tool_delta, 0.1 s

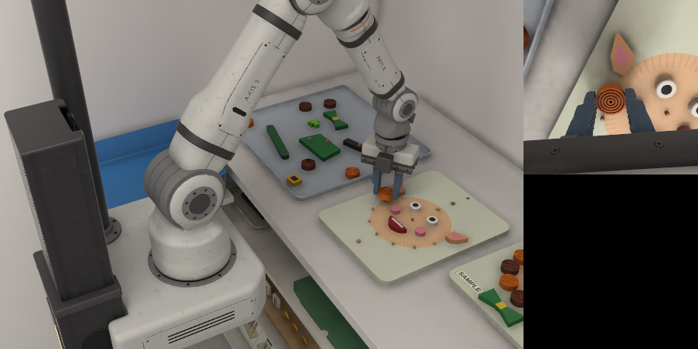R 245 924 1219, 0 100 0, 89 0 -45, 32. Base. Camera 1808, -2 58 81, 100 3 0

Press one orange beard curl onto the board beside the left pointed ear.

R501499507500500500469 B500500500
